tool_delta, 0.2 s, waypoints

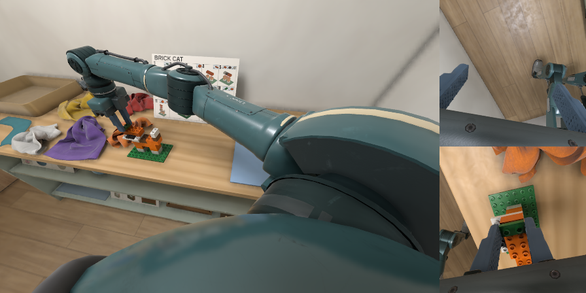R -347 332 427, 0 100 0, 19 0 98, 31. L -550 238 -185, 0 100 0, 72 0 69, 110. Base. Head -44 46. Camera 464, 0 72 69, 100 0 0

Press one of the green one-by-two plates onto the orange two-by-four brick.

R501500506500500500469 L500500500 B500500500 E501500
